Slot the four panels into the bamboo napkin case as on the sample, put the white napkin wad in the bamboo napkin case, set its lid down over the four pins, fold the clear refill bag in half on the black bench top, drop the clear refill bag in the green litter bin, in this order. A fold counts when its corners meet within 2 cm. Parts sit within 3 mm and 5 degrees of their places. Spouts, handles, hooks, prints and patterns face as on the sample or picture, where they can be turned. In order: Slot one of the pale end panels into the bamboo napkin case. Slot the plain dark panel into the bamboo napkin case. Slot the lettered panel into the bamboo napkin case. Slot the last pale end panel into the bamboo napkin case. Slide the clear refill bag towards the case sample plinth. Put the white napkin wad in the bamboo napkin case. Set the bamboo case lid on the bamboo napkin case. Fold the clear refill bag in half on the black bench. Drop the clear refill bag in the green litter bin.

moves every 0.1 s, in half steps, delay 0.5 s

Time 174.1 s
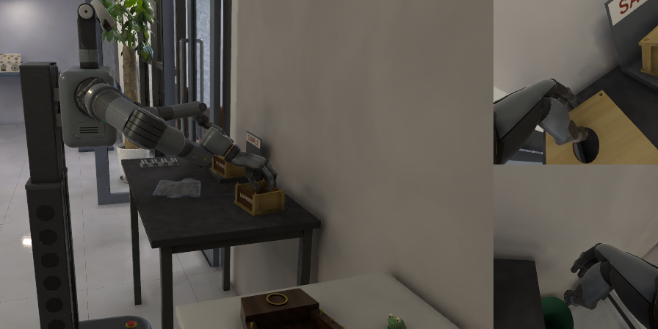C516 R516622627535594505589469465036t517520623i526573625m506573624r485573621e435563556 L466640844507600495405505468040t517483624i526426625m506426624r485427621e378591777

L501444496
L505428487
L515434457499498502500
L527454425499496502500
L533472408
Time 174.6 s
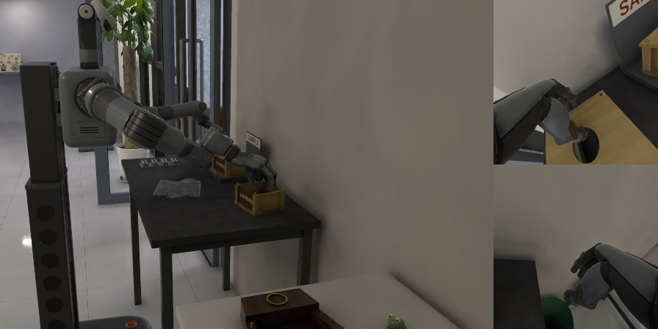C516 R516622627534594505589469465036t517520623i526573625m506573624r485573621e435563556 L466638844507600495405505469040t517483624i526426625m506426624r485427621e377591778

R501500498 L535482402500498500500
L537488401498498499500
L537488401498496499500
L535490400
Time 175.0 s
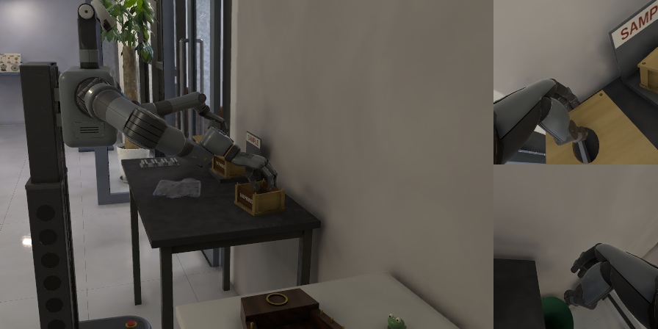C516 R516622627535594505589469465036t517520623i526573625m506573624r485573621e435563556 L468626840507600495405505468040t517483624i526426625m506426624r485427621e374590779

L535490400499498502500
L537490401499498502500
L538492399500498500500
L538494399498498499500
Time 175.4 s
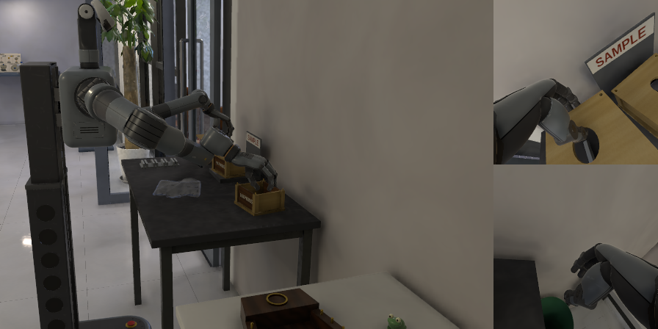C516 R516622626534594505589469465036t517520623i526573625m506573624r485573621e435563556 L477621817507600495406505465040t517483624i526426625m506426624r485427621e372597774

L535496400497498501500
L537496401500498500500
L537496401500496500500
L535498400
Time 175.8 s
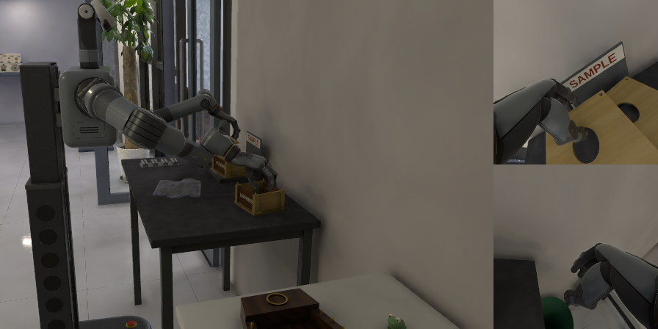C516 R516622626534594505589469465036t517520623i526573625m506573624r485573621e435563556 L485619795507600495407505463040t517483624i526426625m506426624r485427621e376602769

L535500400500498500500
L535502400500498500500
L537502401498498499500
L537502401497496501500
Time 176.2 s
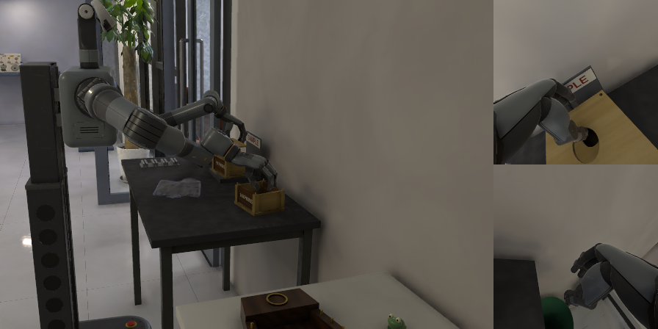C516 R516622626535594505589469465036t517520623i526573625m506573624r485573621e435563556 L493619773507600495408505461040t517483624i526426625m506426624r485427621e384605763

L535504400
L535506400500498500500t502485497r500502500e545494457
L535508400501498498500e543490456
L535508400500496500500
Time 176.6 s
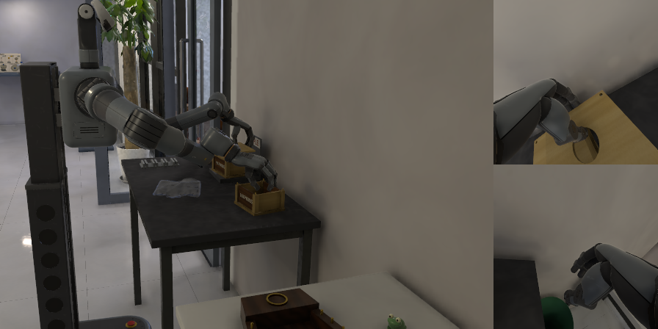C516 R516622626535594505589469465036t517520623i526573625m506573624r485573621e435563556 L500619754507600495409504459040t517483624i526426625m506426624r485427621e391606757

L535508402
L535510400500498500500e546478455
L535512400e550462473
L535512402498496499500e554448481
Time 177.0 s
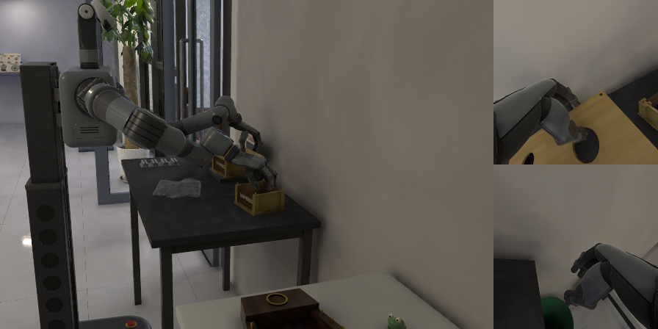C516 R516622626534594505589469465036t517520623i526573625m506573624r485573621e435563556 L508620732507600494410504457040t517483624i526426625m506426624r485427621e401606747

L533514408498496499500e553444476
L529528425e541458468
L522540444498498499500e522478461
L511538468
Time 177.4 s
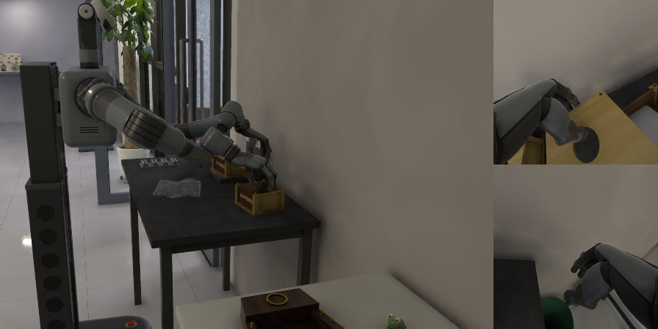C516 R516622626534594505589469465036t517520623i526573625m506573624r485573621e435563556 L517623708507600495411504455040t518482624i526426625m506426624r485427621e414600735

L501530490
L497516501
hold
L500500500
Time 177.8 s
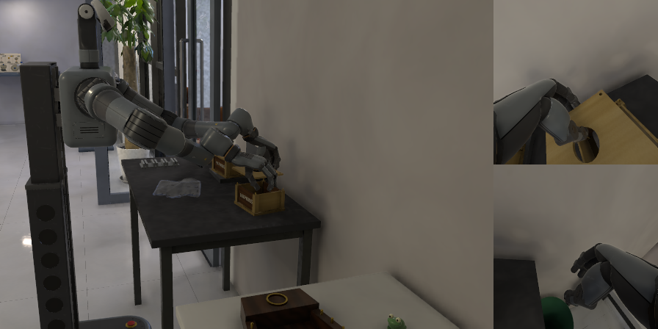C516 R516622626534594505589469465036t517520623i526573625m506573624r485573621e435563556 L524628689507600494412503453040t518482624i526426625m506426624r485427621e423590728

L500500500
hold
L501506498503502499500
L502514494503504499500
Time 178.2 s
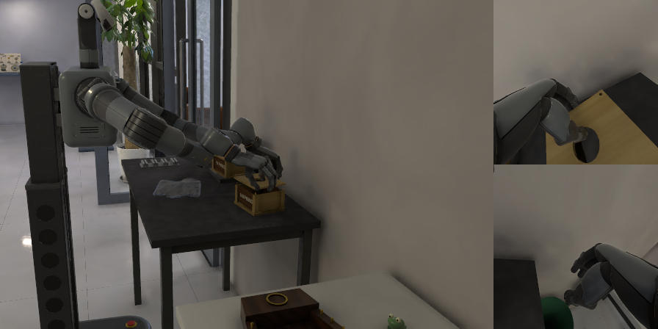C516 R516622626534594505589469465036t517520623i526573625m506573624r485573621e435562556 L525633687507600494412503453040t518482624i526426625m506426624r485427621e422591726

L502514494
L501512498
L500512500t500485498
L500512500
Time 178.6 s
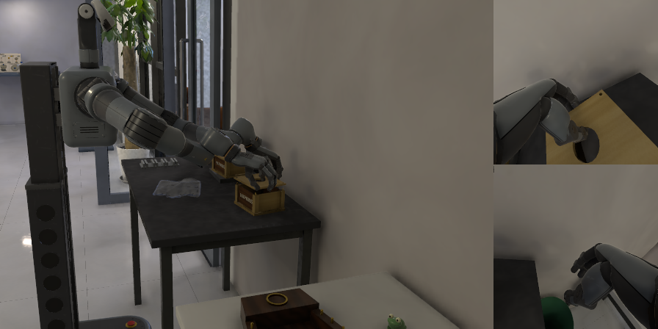C516 R516622626534594505589469465036t517520623i526573625m506573624r485573621e435562556 L525633686507600494412503453040t518482624i526426625m506426624r485427621e422591726

L500508500
L498506499
hold
hold
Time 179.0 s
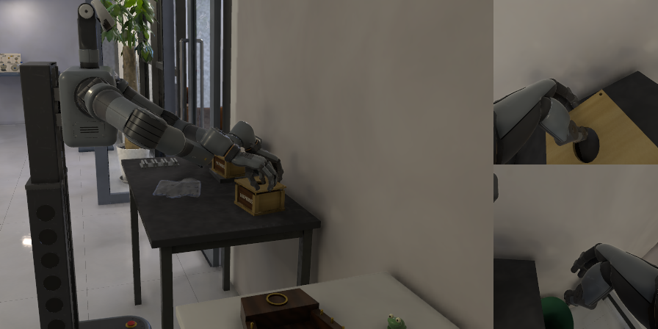C516 R516622626534594505589469465036t517520623i526573625m506573624r485573621e435562556 L526637686508600495411504454040t518482624i526426625m506426624r485427621e422592725

hold
L500500500t500492499i500504499m500502499r500501500
Lt501500500i500501500m500501500r500501500
Lt500501500i500499500m500499500r500499500
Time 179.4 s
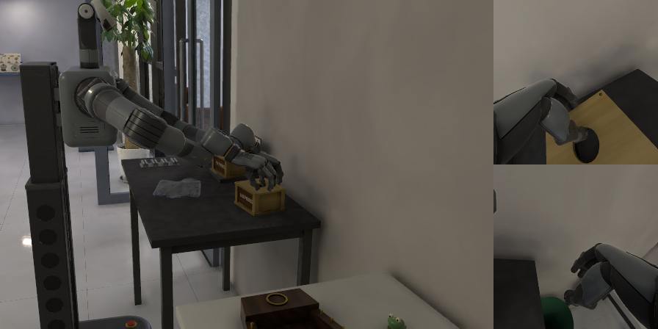C516 R516622626534594505589469465036t517520623i526573625m506573624r485573621e435562556 L526639686508600495411504454040t517482624i526426625m506426624r485427621e422592724

Lt500501500i500498500m500498500r500498500
Lt500501500i500497500m500497500r500497500
Lt500502500i500497500m500497500r500497500
Lt500508500i501492500m500492500r499491500
Lt500506500
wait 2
L500494500
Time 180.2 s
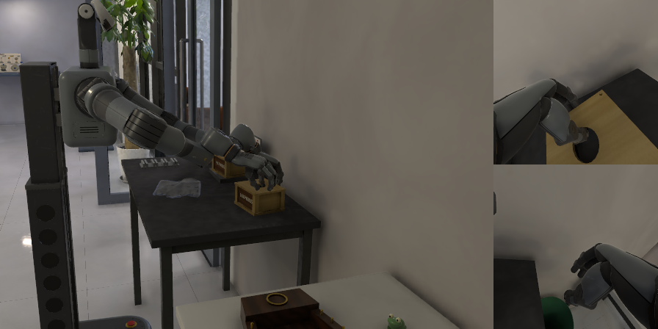C516 R516622626534594505589469465036t517520623i526573625m506573624r485573621e435562556 L526639686507600495411504454046t517485624i526423625m506423624r485424621e422592724

L500484500
L500470500t500499500
L500456500
L499454502
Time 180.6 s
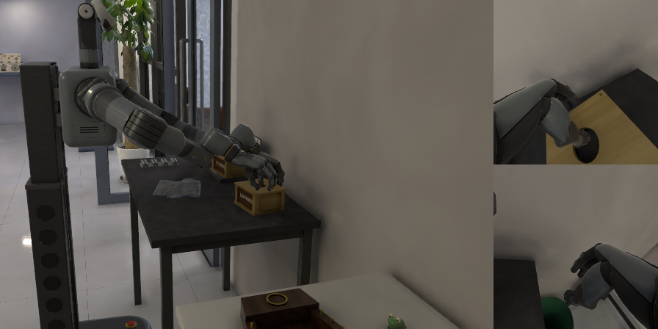C516 R516622626534594505589469465036t517520623i526573625m506573624r485573621e435562556 L526639686507600495411504454058t517491624i527416625m506417624r484416621e422592724

L499464502
L500478500
hold
L500498500
